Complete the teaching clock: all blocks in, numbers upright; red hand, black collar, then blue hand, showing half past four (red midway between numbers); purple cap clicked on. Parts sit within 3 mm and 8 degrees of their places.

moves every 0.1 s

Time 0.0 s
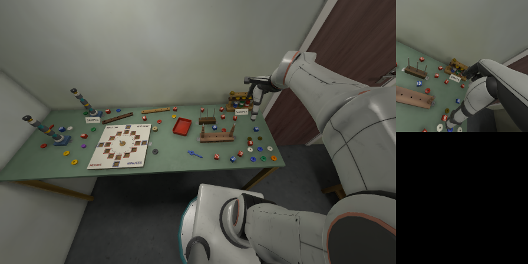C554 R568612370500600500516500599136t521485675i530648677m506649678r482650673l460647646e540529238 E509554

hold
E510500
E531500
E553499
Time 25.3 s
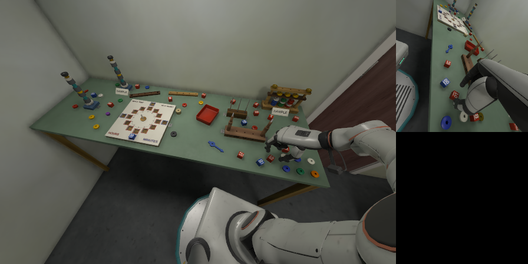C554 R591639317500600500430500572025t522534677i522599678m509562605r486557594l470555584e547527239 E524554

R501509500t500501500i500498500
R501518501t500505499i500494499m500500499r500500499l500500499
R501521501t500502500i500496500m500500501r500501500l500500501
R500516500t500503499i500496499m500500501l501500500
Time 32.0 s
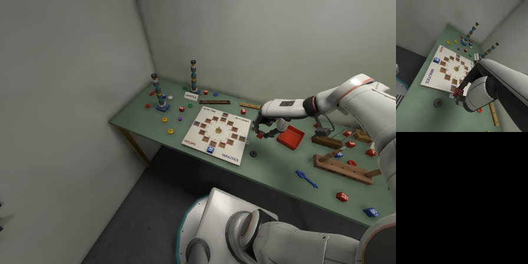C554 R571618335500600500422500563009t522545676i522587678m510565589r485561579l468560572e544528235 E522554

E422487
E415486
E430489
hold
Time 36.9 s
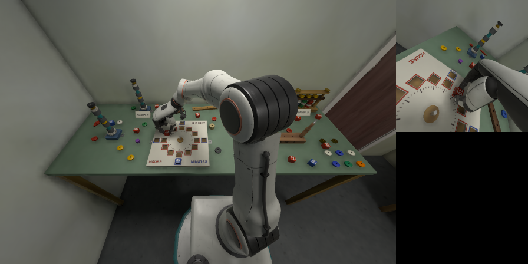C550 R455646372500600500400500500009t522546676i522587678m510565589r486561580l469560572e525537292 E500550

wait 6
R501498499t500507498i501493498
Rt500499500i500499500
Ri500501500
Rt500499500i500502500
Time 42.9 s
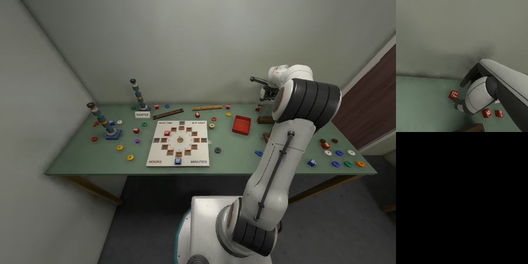C550 R608640430500600500552500586025t522534676i521599678m509562605r486557594l470556584e559546306 E500550

hold
R499499499
hold
R499499500
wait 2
R499508499t500504500i500496500
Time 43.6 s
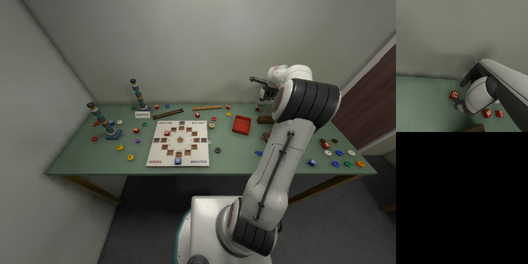C550 R608640430500600500551500586025t522534676i521599678m509562605r486557594l470556584e559546306 E500550

R498517500t500503500i501496499m500500499r500500499
R499520500500499500500t500501500i500497500m499500500r500500499
R500515499t500501500i500497500m499500500
R500508498t500506499i500493499m500500498r500500498l500500498
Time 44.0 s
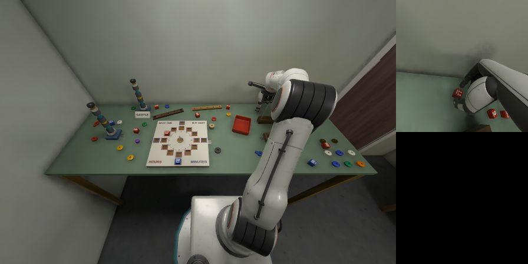C550 R607648430500600500551500586021t522537676i522596678m508562605r486557593l470556584e559548308 E500550

Rt499500500i500498500m500500501r500500501l501500500
Rt500506499i500494499m500500499r500500499l500500499
Rt499498501i499503501m500500502r500500501l500500501
Rt500500501i499499500r500500501l500500501
Rt500502501i500497501
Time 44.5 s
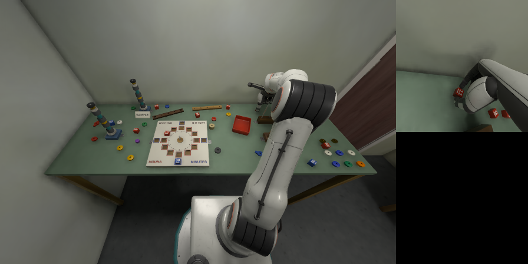C550 R607648430500600500551500586016t521539677i522593678m509561605r486557594l470556584e560548309 E500550

Rt500505500i500495500
Rt500506500i501494500
Rt500505500i501493500
Rt500502499i500496499
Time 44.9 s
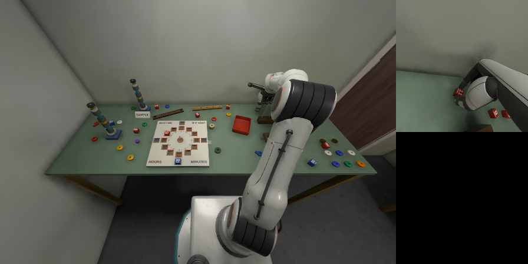C550 R607648430500600500551500586010t521544677i522588679m509562606r486557594l470556585e560548309 E500550

Rt501508498i501491497m500500497r500501497l500500498
Rt501514496i501487495m500499495r500500496l501500496
Rt501516495i502486495r500500496l501501496
Rt501517495i502486496m500500495r500500496l501501496
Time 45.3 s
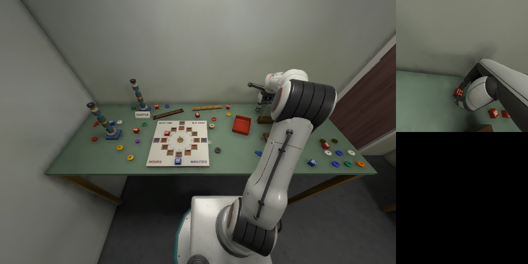C550 R607648430500600500551500586008t521544676i522586678m509561601r486557590l470556581e560548309 E500550

Rm500500495r500500496l501501496
Rr500500496
R500497499t502515496i502485495m500500496r500501496l500501497
R499488499m500500496r500501496l500501497
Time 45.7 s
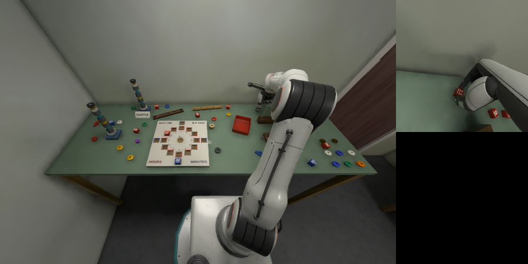C550 R607648430500600500551500586008t521545676i522587678m509562597r486557586l470557577e559548308 E500550

R496477498500499500500
R484469494500494500500m500500496r499501496l500501497
R471468490500488500500
R461473486500484500500m500501497r499501497l500501498
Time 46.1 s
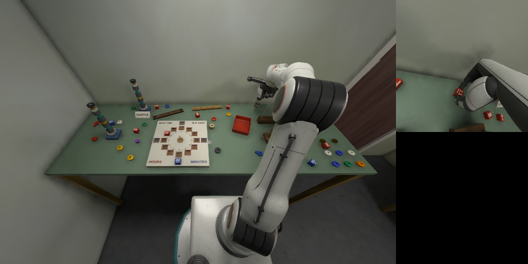C550 R598635427500600500540499592008t521545676i522586678m509562592r486558581l469559573e556543303 E500550

R457480484500481500500m500501497r500502498
R455488484499481501500
R454493484499481501500
R455497483500481501500
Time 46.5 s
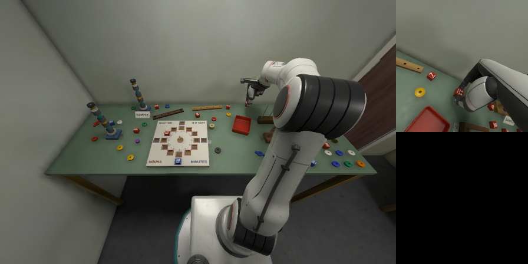C550 R582631421501600500516500599009t521545676i522586678m509563589r486560580l469559573e551537293 E500550

R455499483500481502500
R455500483499481502500
R454500484499480501500
R455500483500481501500
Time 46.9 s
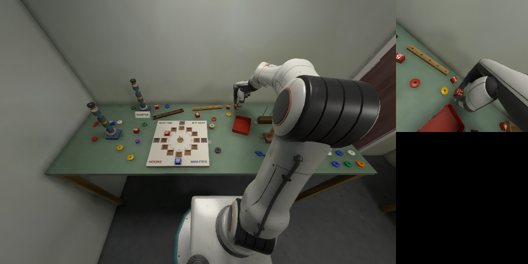C550 R560631414502600500484500599009t521545676i522586678m509563589r486560580l469559573e547534287 E500550

R455499483500481502500
R455500483499481502500
R455500484499481502500
R455500484499481501500
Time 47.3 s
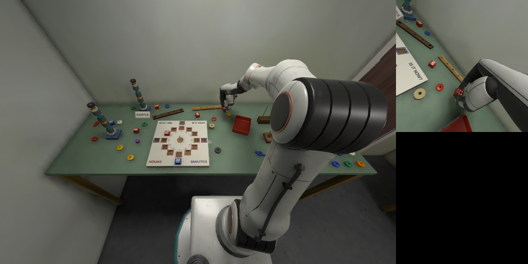C550 R540631407501600501456500590009t521545676i522586678m509563589r486560580l469559573e544533283 E500550

R455499483499481501500
R455500483499481502500
R455500483499481502500
R455500484500481501500
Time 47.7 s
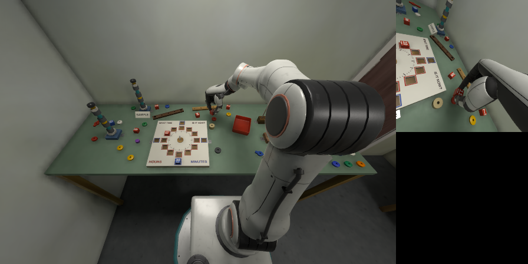C550 R523631401501600500436500576009t521545676i522586678m509563589r486560580l469559573e541532281 E500550

R455500483500481501500
R455500483499481501500
R455499484499481502500
R455499484499481502500
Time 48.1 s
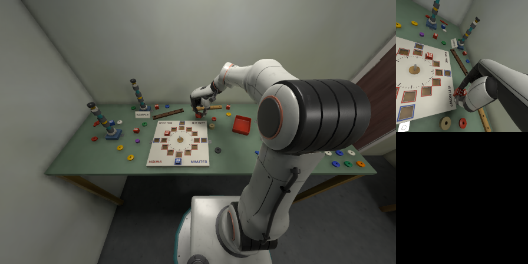C550 R501630393501600501415500552009t521545676i522586678m509563589r486560580l469559573e539532282 E500550

R454500483499480501500
R455501483499481501500
R457502484500482501500
R458504484500482501500
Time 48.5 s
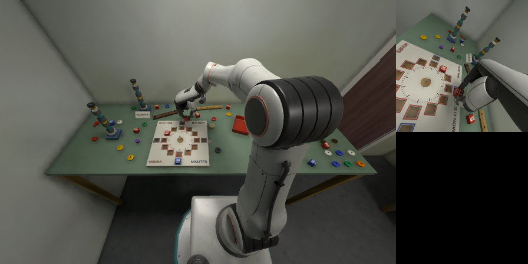C550 R484631387501600501404501529009t521545676i522586678m509563589r486560580l469559573e535534286 E500550

R459505485499482501500
R464507487499484501500
R469509488499487501500
R477514491499491502500
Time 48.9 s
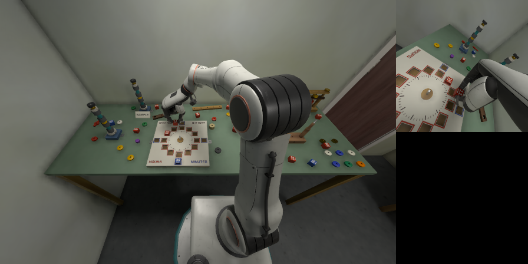C550 R468634381501600500400501506009t521545676i522586678m509563589r486560580l469559573e530536291 E500550

R486518494500494502500
R494517497500497501500
R498513498
hold
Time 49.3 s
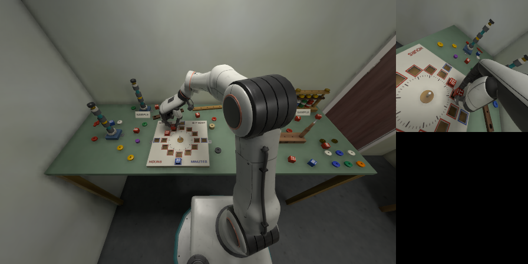C550 R463642380500600500400500500009t521545676i522586678m509563589r486560580l469559573e527538295 E500550

R501501499
hold
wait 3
R502499499
hold
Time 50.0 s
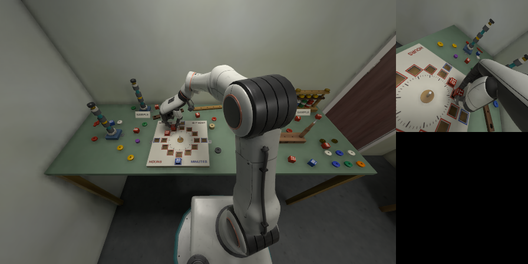C550 R464642380500600500400500500009t521545676i522586678m509563589r486560580l469559573e527538295 E500550

hold
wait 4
R501501499
R501504499
R501505499
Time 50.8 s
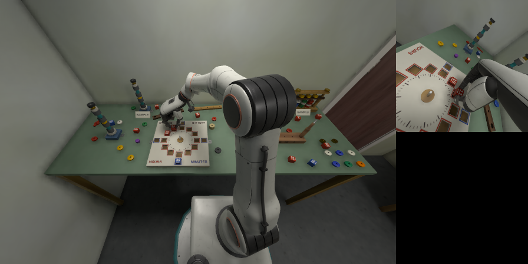C550 R464643380500600500400500500009t521545676i522586678m509563589r486560580l469559573e527538295 E500550

R501503499
R501503499
R501503499
R501503499
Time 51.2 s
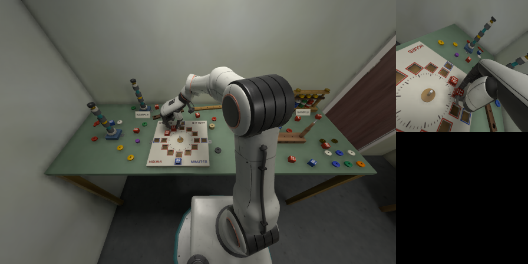C550 R464645380500600500400500500009t521545676i522586678m509563589r486560580l469559573e527539296 E500550

R501503500
hold
R501500499
hold
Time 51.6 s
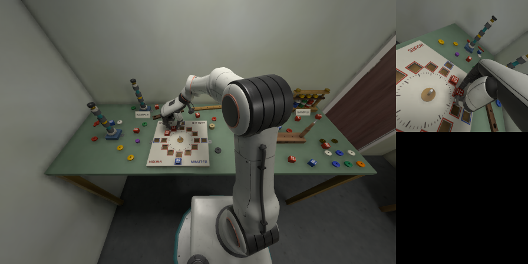C550 R464646380500600500400500500009t521545676i522586678m509563589r486560580l469559573e527539296 E500550

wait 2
Rt501508498i501493498m500501500
R501498499t501500500i500499500m500500499
Rt500499500i500501500m500499500
Rt500498500i500501500m500499500
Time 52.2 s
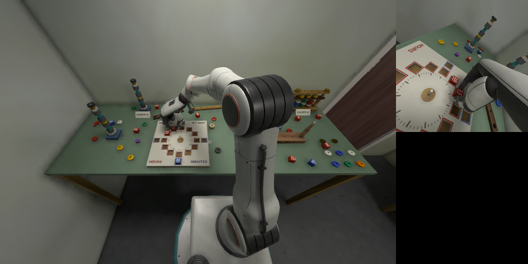C550 R464646380500600500400500500011t522543677i522588678m509563589r486560580l469559573e527539296 E500550

Rt500498500i500502500
Rt500498500i500502500
Rt500492500i500509500m500498504r500500504l500499502
Rt500493500m500499509r500498505l501497508
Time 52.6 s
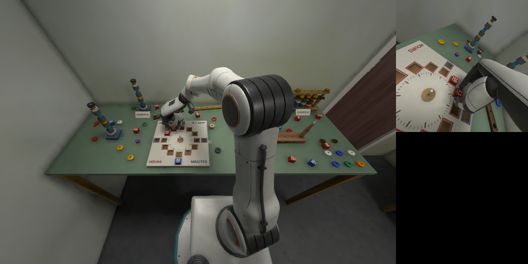C550 R464646380500600500400500500018t521538677i522594678m509561591r486560581l469558574e527539296 E500550

Rr500498510l500499506
Rm500500509l500499503
R501495499i499501500m499500506l500500502
R502485500m499501507r500500503l501500502
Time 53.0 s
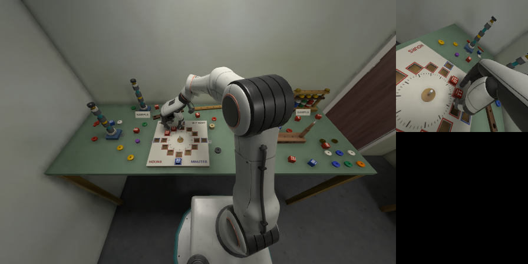C550 R464645380500600500400500500023t521535677i522598678m509561601r486558590l469557579e527539296 E500550

R508476501500501500500m500500503r500500503l501500502
R524472503500505500500m500501503l501500502
R539473505500508500500r500499502l500500502
R549478506500510500500l500500502
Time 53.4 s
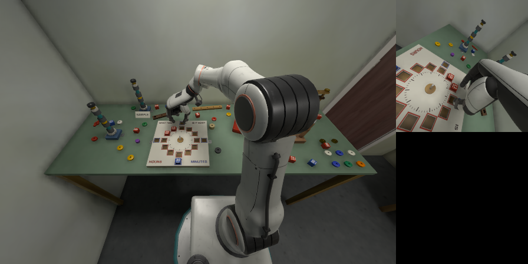C550 R473634382500600500400500507024t521535677i521599678m509561605r486558593l470557582e531536290 E500550

R551485507500511500500l500499502
R554487508499511500500
R554488508499511499500
R555489509500511499500l501500501
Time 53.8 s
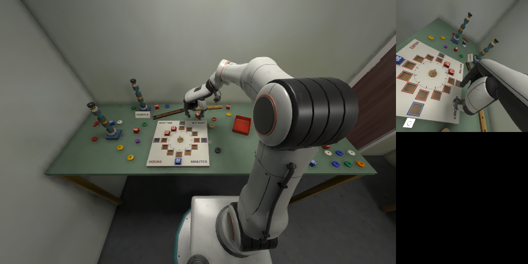C550 R498628386499600500403499525024t521534677i521599678m509561605r486557594l469556584e538533285 E500550

R554489508500511499500
R554488508500511499500
R554488508500512499500
R554489508499512499500
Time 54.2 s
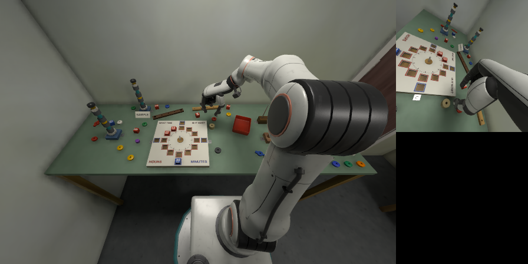C550 R519624389499600500408498540024t521534677i521599678m509561605r486557594l470556584e542532281 E500550

R553489508499511498500
R554489509500511498500
R553489509500511499500
R553490508500511499500
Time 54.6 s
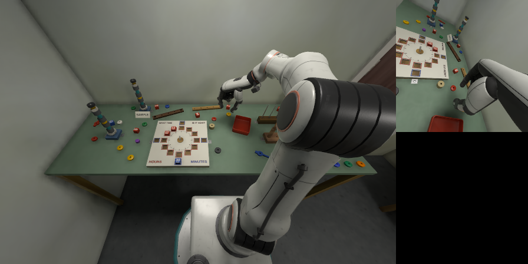C550 R545618393499600500418499557024t521534677i521599678m509561605r486557594l470556584e546533282 E500550

R554489508500511499500
R554489508500511499500
R553489508500511499500
R554489508500511499500
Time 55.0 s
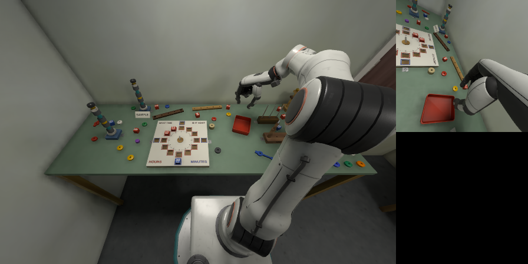C550 R568614397499600500428499570024t521534677i521599678m509561605r486557594l470556584e552534285 E500550

R554489509500512499500
R553489509500512499500
R552489508500511499500
R552490508500511499500
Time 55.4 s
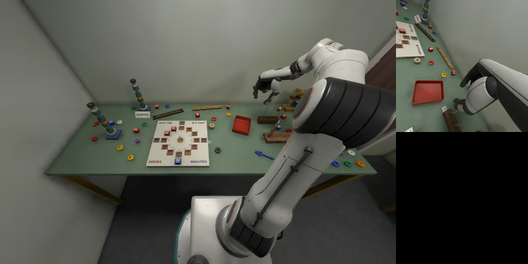C550 R591609401499600500442499581024t521534677i521599678m509561605r486557594l470556584e559537290 E500550

R553491508500511499500
R554494508501511498500
R554496508501512498500
R554499509500512499500
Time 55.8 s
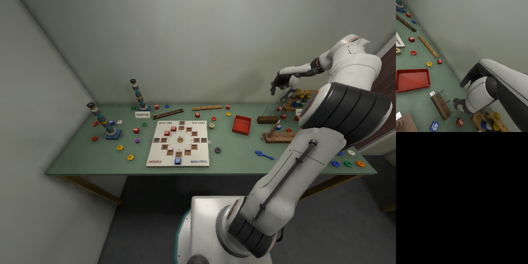C550 R612607404499600500455500589024t521534677i521599678m509561605r486557594l470556584e569543296 E500550

R551506508500511499500
R546520507501510499500
R538532506501508499500
R530539505501507499500
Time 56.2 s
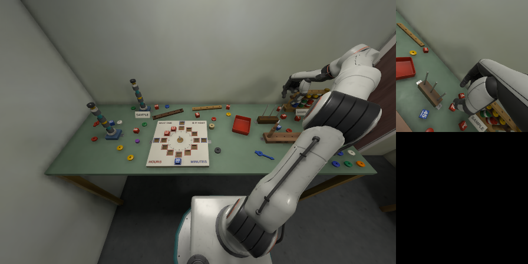C550 R634617408499600499469500595024t521534677i521599678m509561605r486557594l470556584e579552302 E500550

R525542504501506498500
R520538503501504498500
R515533503501503499500
R511527502501503499500
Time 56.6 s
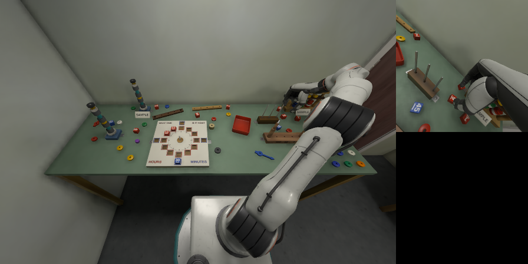C550 R643633409499600500476500597024t521534677i521599678m509561605r486557594l470556585e585557305 E500550

R508524501
R504517500500501499500
R502511500500501499500
R500504500
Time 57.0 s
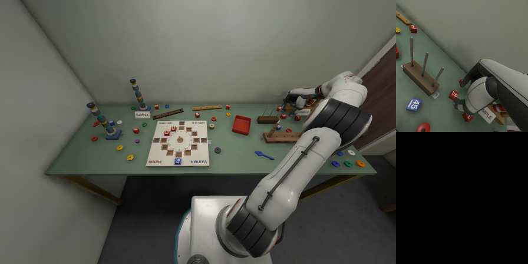C550 R645640410500600499477500597024t521534677i521599678m509561605r486557594l470556585e586560306 E500550

hold
hold
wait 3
R498499499
R497499499
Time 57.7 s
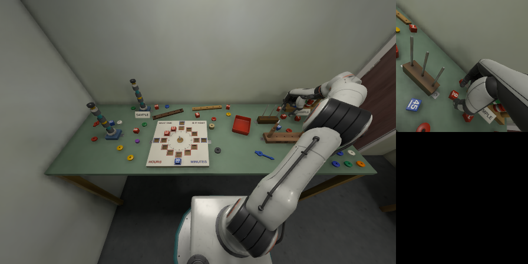C550 R645640410500600500477500597024t521534677i521599678m509561605r486557594l470556585e586560306 E500550

hold
hold
R499508499t500501500i500497500
R498517498500501500500
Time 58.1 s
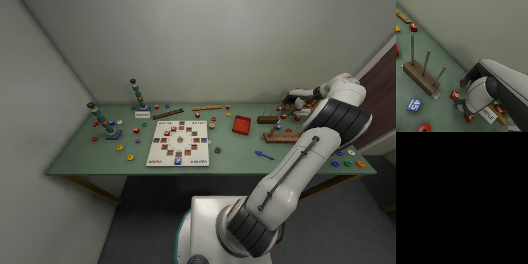C550 R644643410500600500478500597024t521535677i521598678m509561605r486557594l470556585e586560306 E500550

R498520498t500506499i501492498m500500499r500500499l500500499
R498515499t500501500i500497499m500500501r499500500l500499500
R499508499t500506499i500493499m500500499r500500499l500500499
Rt500500501i499502501m500500501r500500501l500500501
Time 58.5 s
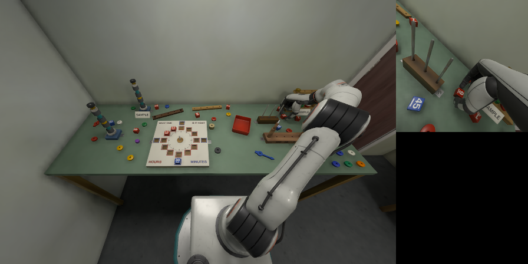C550 R644649410500600500478500598016t522539676i522592677m509561604r486557593l470556584e586560306 E500550

Rt500503500i500498500m500501500r500501500l501500500
Rt500498501i500503501m500501501r500500501l500500501
Rt500502500i500498500
Rt500505500i500496500
Ri500494500
Rt500505500i500495500
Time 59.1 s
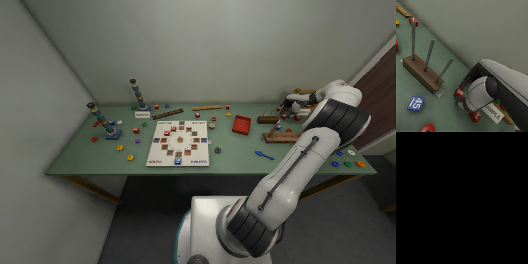C550 R644649410500600500478500598013t522542677i522591678m509562605r486557594l469556585e586560306 E500550

Rt499504500i500495500
Rt500502499i500497499
Rt500507498i501492498m500500497r500501497l501500497
Rt501513496i502487496m500499495r500500496l501501496
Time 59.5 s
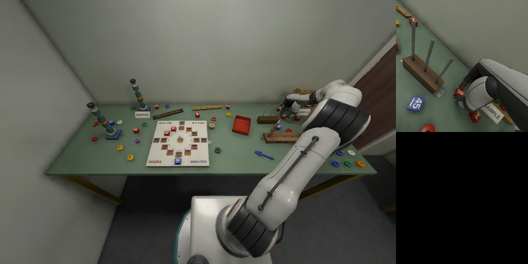C550 R644649410500600500478500598010t521544677i522588678m509562605r486557594l469556585e586560306 E500550

Rt501515496i502486496r500500496
Ri502486496m500500495r500500496l501501496
Rm500500495r500500496
Rt502515496r500500496l501501497
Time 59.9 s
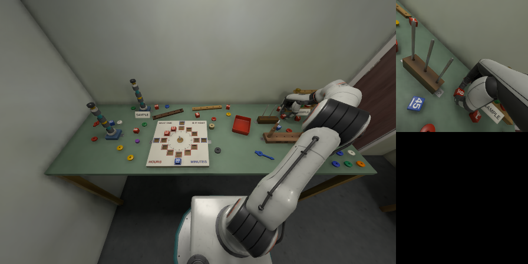C550 R644649410500600500478500598008t521545676i522587678m509562598r486557588l470557579e586560306 E500550

R499497499m500500496r500501496l500501497
R499491499m500500496r500501496l500501497
R498482499
R496469499501499500500m500500496r499501496l500501497
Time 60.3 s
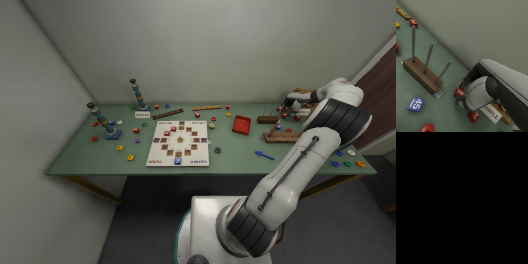C550 R644645410500600500478500598008t521545676i522587678m510562594r487558584l470558576e586559306 E500550

R493459498500498500500
R488453495500497500500m500501497r499501497l500501497
R483452494500496500500m500502498r500502498
R481452493500495500500
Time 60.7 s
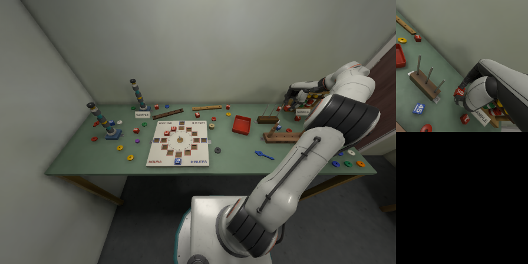C550 R639626408500600501474499597009t521545676i522587678m510563590r486559580l469559573e582554302 E500550

R479451493499495500500
R475454492499494501500r499502499
R471460491499493501500
R466471489500491501500
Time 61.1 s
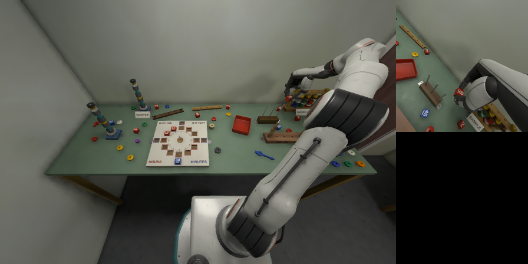C550 R629607405500600500466500594009t521545676i522587678m510564589r486561579l469559572e576548299 E500550

R461481487500490501500
R463492487499491500500
R466495488499491500500
R471497490499493501500
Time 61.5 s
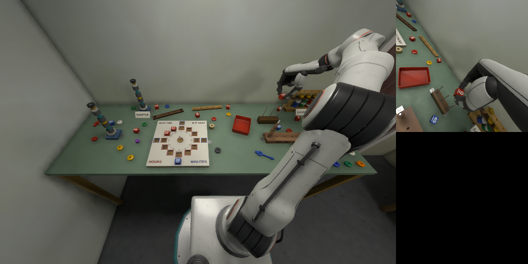C550 R614602400501600501453500588009t521545676i522587678m510564589r485561579l469559572e568541293 E500550

R476498492499494501500
R482499494499495501500
R487499495
R493499497500498501500
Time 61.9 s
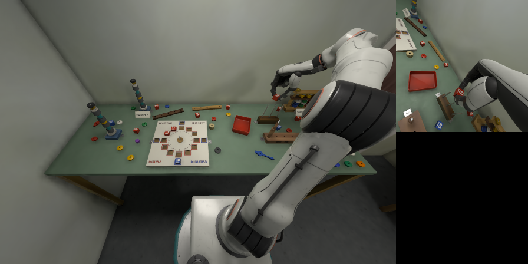C550 R606602397501600500448500585009t521545676i522587678m510564589r485561579l469559572e564539290 E500550

hold
hold
R499499499
hold
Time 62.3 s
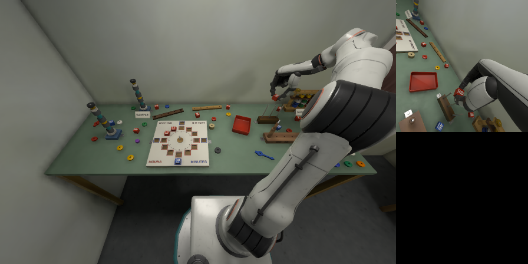C550 R605601397500600500447500585009t521545676i522587678m510564589r485561579l469559572e565539290 E500550

B500508500
B500523500
B500539499
B500550499
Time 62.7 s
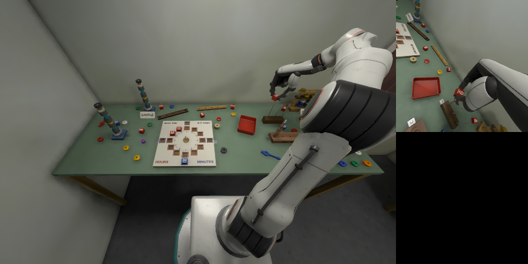C550 R605601397499600500447500585009t521545676i522587678m510564589r485561579l469559572e567539290 E500550

B501554499
B501554500
B500549500
B500539499
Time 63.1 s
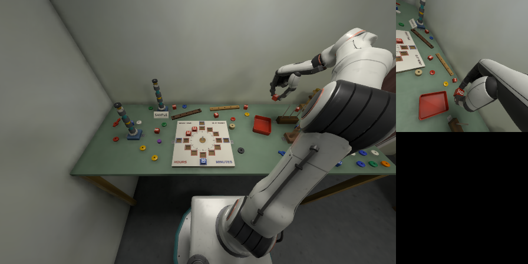C550 R605601397500600500447500585009t521545676i522587678m510564589r485561579l469559572e565539290 E500550

B500525499
hold
hold
hold
